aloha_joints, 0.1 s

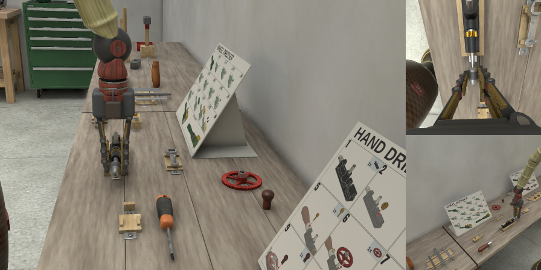R joints 0 5 40 111 1 24 109, 448 0 835, 0 1 -100, 94 -35 -1, 25. Torso joints 196. Base. Camera 132 -909 1255, 49 80 -34, 86 -51 4
[0.007, 0.095, 0.701, 1.932, 0.021, 0.413, 1.906, 0.19, 0.196, 0.000, 0.000, 0.000]

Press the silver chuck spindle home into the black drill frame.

[0.007, 0.094, 0.698, 1.931, 0.023, 0.418, 1.904, 0.00, 0.196, 0.000, 0.000, 0.000]
